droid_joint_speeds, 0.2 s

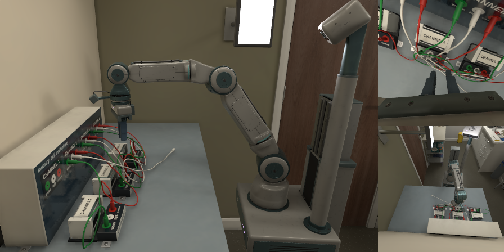R joints 6 29 21 64 -10 88 -17, 622 57 186, 0 0 -100, 50 -87 1, 20. Torso joints 369. Base. Camera 344 945 530, 4 -95 -32, -100 -5 2

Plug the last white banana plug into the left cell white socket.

[0.19, -0.08, -0.02, 0.17, -0.21, 0.36, -0.73, 0.81, 0.000, 0.000, 0.000, 0.00]
